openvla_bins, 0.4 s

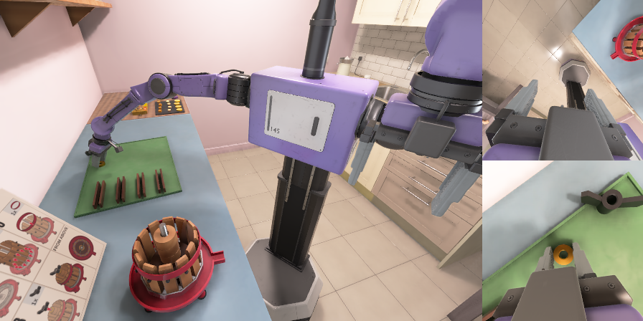R -674 5 1027, -44 73 52, 6 -55 83, 39. L 219 39 310, -2 83 56, -81 -34 48, 94. Base. Camera 1468, 2 -83 -56

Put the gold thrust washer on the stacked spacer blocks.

140 88 88 128 130 130 79 128 128 128 128 128 128 255 128 128 128
